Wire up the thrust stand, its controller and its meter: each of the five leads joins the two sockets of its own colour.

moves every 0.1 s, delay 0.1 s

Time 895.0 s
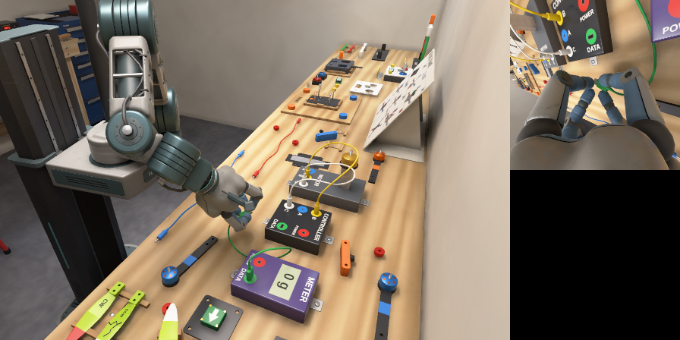C533 R496623398549576542413547515018t500485655i522500656m500522656r486500654e441528414

R523497489504524495500
R524499495504522495500
R522501499504519495500
R514506501503512496500
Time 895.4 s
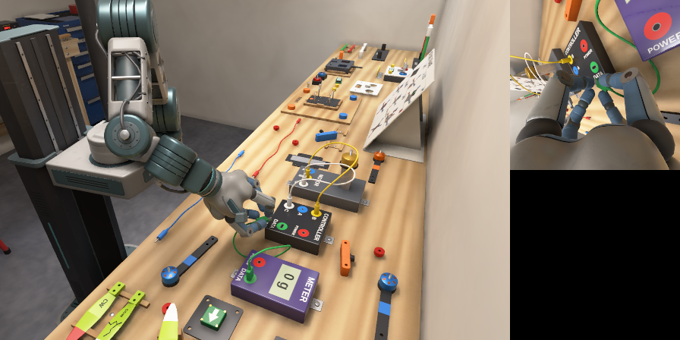C533 R505622394564571529425551542018t500485655i522500656m500522656r487500654e441528415

R506509501
R501509501500501500500
R500506500
R500503500500500500500t500498501i496500499m500496499r497500501
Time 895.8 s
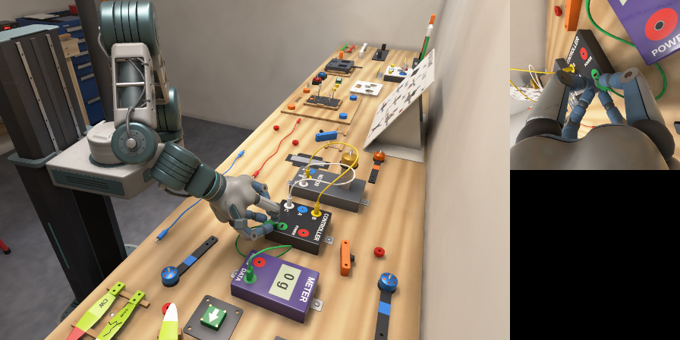C533 R508625394568569526430551549018t500485655i522500656m500522656r487500654e442529414

R500502500500500499500t500494502i499500500m500499500r493500502
R499502500501500496500t500492502i501500501m500502501r490500503
R498503500503500493500t500493502i502500501m500502501
R498504499504500492500
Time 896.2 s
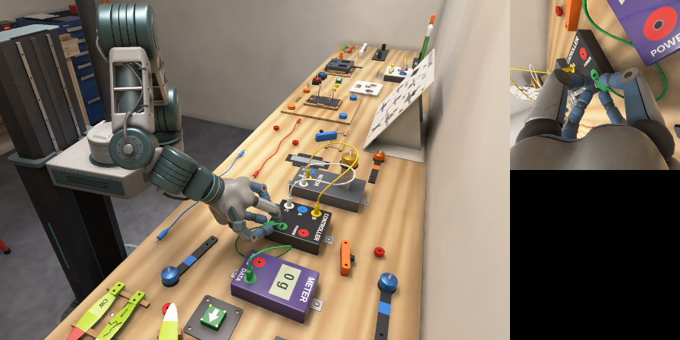C533 R507626394572564527433554550027t500478657i524500657m500524657r479500657e441531411

R498503499503500492500i501500501m500501501
R499501500502500495500
R500500500501500498500
hold
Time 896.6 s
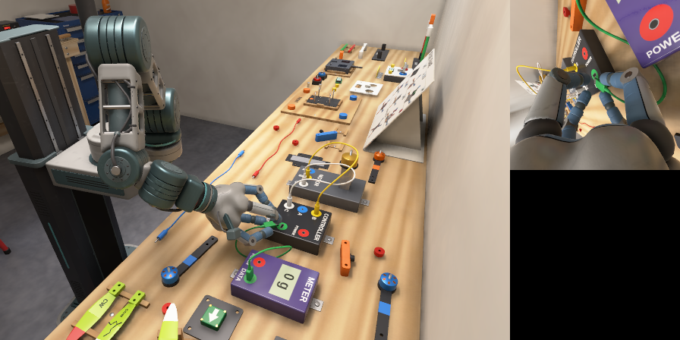C533 R507626394576558529437558552029t500476658i525500658m500525658r477500657e439534406

R500500500
Ri499500500
Rt500506500i493500500m500493500r505500501
Rt500503500i497500499m500497499r502500500
Rt500504498i493500497m500493497r506500498
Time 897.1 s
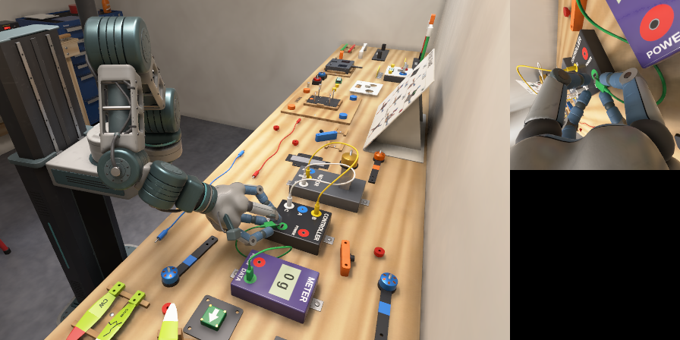C533 R507626394576558529437558552026t500479658i523500658m500523658r478500658e439534405

Rt500504497i489500494m500489494r509500495
Rt500506496i486500493m500486493r511500494
Rr508500495
hold
